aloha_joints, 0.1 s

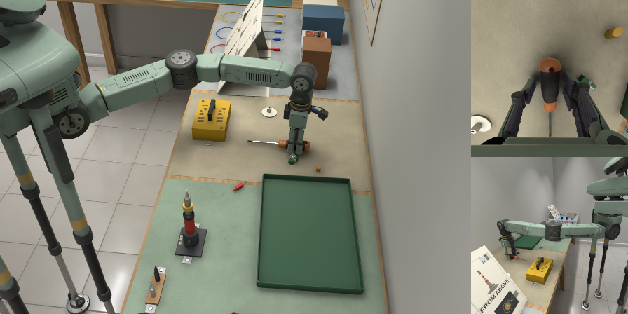R joints 17 97 93 50 83 92 -5, 734 -452 25, 0 0 -100, -88 -48 0, 50. Torso joints 611. Base. Camera -290 -1069 1038, 56 48 -67, 65 -76 0
[0.292, 1.692, 1.621, 0.869, 1.449, 1.613, -0.089, 0.42, 0.611, 0.000, 0.000, 0.000]

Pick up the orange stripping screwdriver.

[0.289, 1.685, 1.624, 0.873, 1.452, 1.606, -0.089, 0.42, 0.611, 0.000, 0.000, 0.000]
